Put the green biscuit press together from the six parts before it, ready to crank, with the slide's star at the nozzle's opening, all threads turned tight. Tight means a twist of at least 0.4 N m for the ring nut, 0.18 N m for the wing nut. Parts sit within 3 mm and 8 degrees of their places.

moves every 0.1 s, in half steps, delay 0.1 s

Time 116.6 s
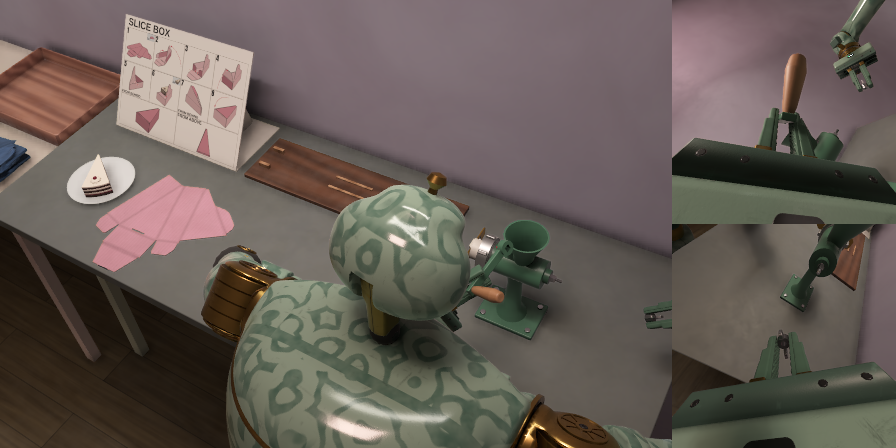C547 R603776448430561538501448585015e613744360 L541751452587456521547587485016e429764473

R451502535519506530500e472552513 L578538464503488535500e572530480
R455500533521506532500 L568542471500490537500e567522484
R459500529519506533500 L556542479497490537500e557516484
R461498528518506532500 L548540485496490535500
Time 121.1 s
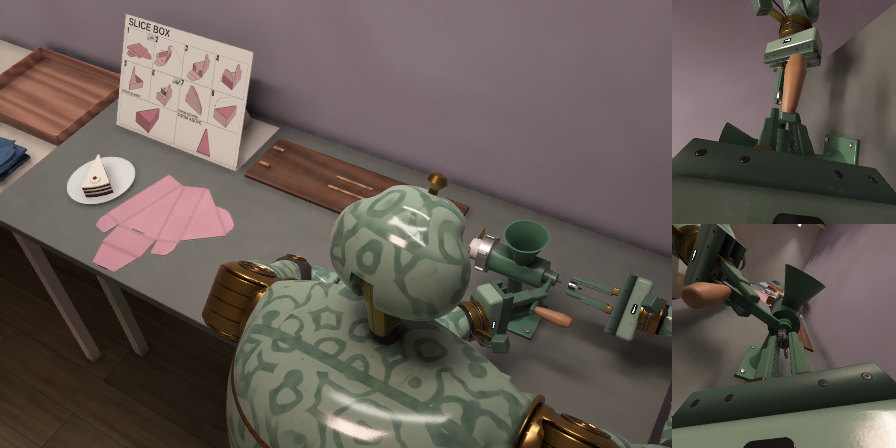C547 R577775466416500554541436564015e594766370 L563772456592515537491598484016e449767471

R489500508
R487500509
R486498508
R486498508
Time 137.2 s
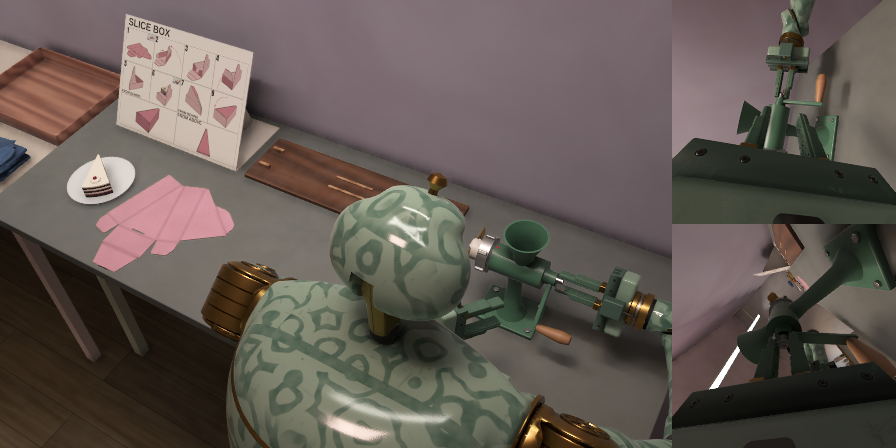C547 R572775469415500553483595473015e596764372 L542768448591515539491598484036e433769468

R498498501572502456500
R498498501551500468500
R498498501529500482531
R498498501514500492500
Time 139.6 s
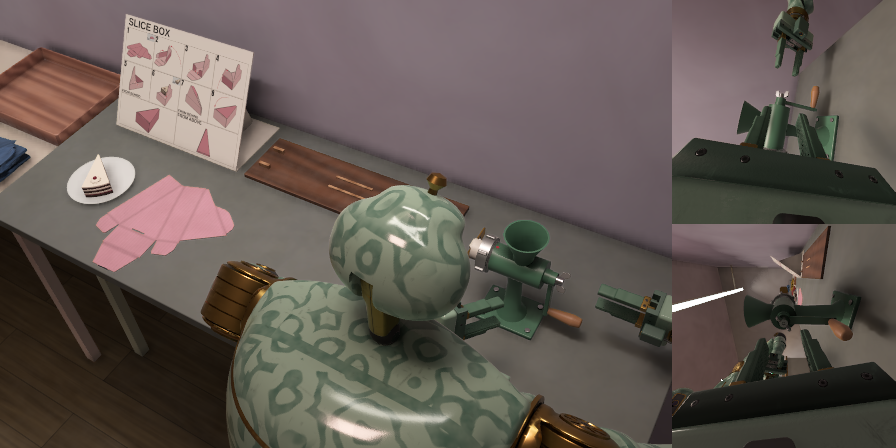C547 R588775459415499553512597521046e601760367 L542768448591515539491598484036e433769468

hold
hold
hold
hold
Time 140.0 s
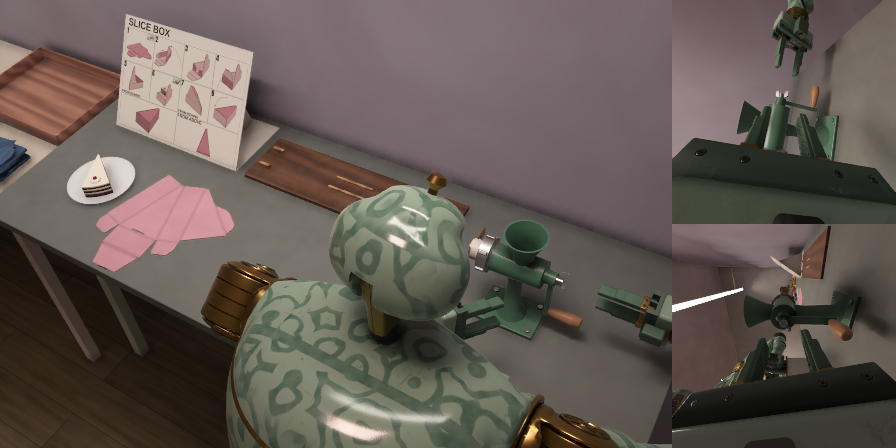C547 R588775459415499553512597521046e601760367 L542768448591515539491598484036e433769468

done
